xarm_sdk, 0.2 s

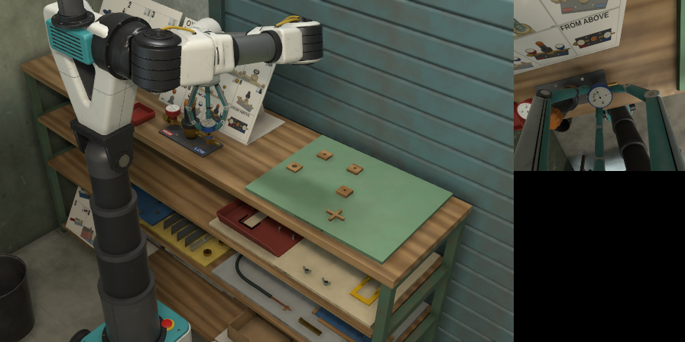R 422 55 941, -1 -1 -100, -73 -68 2, 44, tips 0 -27 199, 25 15 199, -25 14 199. Base. Camera -761 -1120 1971, 62 52 -59, 64 -77 1
arm.set_servo_cartesian([422.4, 55.0, 940.8, 179.1, 0.2, -46.9])
arm.set_gripper_position(212)
arm.move_thumb(0.0, -26.9, 198.9)
arm.move_index(25.3, 14.9, 199.0)
arm.move_middle(-24.5, 14.2, 199.3)
base.move(0.0, 0.0, 0.0)

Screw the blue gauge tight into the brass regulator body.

arm.set_servo_cartesian([422.3, 55.8, 937.9, 177.7, 0.5, -46.9])
arm.set_gripper_position(139)
arm.move_thumb(0.0, -16.2, 196.6)
arm.move_index(11.1, 6.2, 195.5)
arm.move_middle(-10.5, 5.8, 195.6)
base.move(0.0, 0.1, 0.0)
